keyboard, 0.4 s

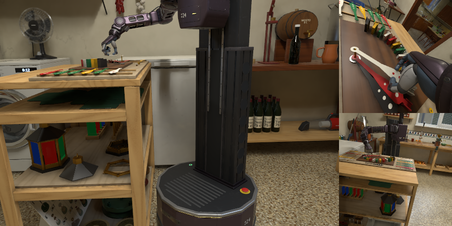R -323 51 1378, 12 98 -13, -75 0 -66, 12, tips 14 21 91, 15 54 93, 5 36 58, -8 34 52, -18 33 47. Base. Camera 944, -1 27 96, 100 2 0

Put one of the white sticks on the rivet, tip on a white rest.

> a1 f1 w1 x4
